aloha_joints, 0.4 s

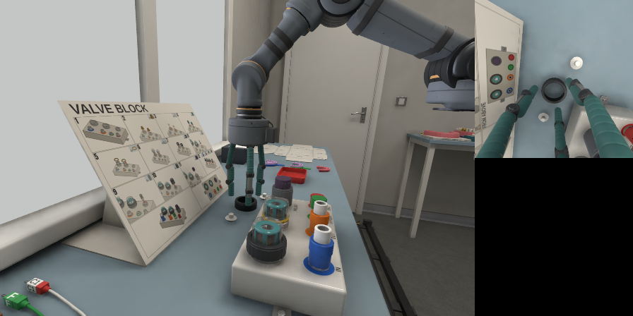R joints 23 -27 55 85 -12 47 -151, 634 -29 37, -1 0 -100, -61 -79 0, 70. Torso joints 773. Camera 496 542 269, 27 -94 -22, -96 -28 3
[0.395, -0.467, 0.952, 1.490, -0.213, 0.820, -2.628, 0.55, 0.773]

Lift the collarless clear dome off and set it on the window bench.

[0.358, -0.487, 0.735, 1.547, -0.272, 1.016, -2.597, 0.45, 0.773]
